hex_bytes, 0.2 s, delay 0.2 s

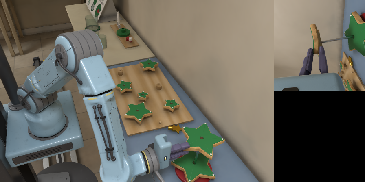R 134 568 421, 95 0 32, 0 100 1, 16. Camera 719, 0 64 77, 100 0 0

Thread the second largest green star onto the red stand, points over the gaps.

801884800800800800CEE
